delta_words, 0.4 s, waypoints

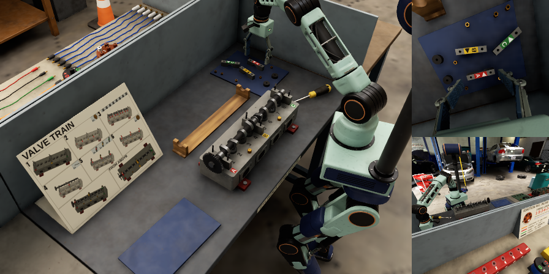R 228 1074 1543, 0 100 -1, -76 0 65, 96. Base. Camera 1140, 0 72 70, 100 0 0

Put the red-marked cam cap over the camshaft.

R left 3 down 26 tipaway 0 B500500500
